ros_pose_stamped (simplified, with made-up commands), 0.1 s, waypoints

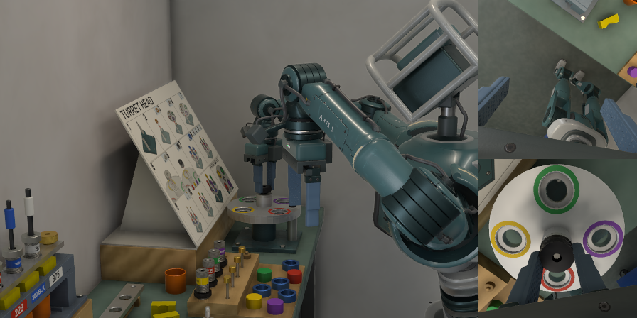R 452 -377 1135, 1 -1 -100, -53 -85 0, 36. L 279 319 1294, 0 0 -100, 34 -94 0, 110. Base. Camera 152 1551 1670, 18 -96 -23, -98 -18 -1
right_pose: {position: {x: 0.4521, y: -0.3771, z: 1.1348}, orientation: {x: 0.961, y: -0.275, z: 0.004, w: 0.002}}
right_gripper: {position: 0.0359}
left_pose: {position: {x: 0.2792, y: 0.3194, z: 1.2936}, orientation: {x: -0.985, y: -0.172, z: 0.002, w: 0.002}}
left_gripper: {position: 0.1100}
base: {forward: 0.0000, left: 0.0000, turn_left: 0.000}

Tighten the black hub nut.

right_pose: {position: {x: 0.4523, y: -0.3767, z: 1.1349}, orientation: {x: 0.852, y: -0.524, z: 0.004, w: -0.001}}
right_gripper: {position: 0.0287}
left_pose: {position: {x: 0.2802, y: 0.3192, z: 1.2936}, orientation: {x: -0.985, y: -0.172, z: 0.002, w: 0.002}}
base: {forward: -0.0003, left: 0.0003, turn_left: 0.000}
